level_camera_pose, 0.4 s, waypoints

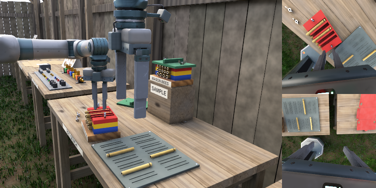R -23 174 536, 0 100 0, 35 0 -94, 128. L -173 349 1009, 0 100 0, 99 0 -12, 28. Base. Camera 495, 1 28 96, 100 -2 0
R494544384500600500535500406128 L457587502500600500599500488028 B500500500

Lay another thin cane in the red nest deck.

L473593490501600500570499571028
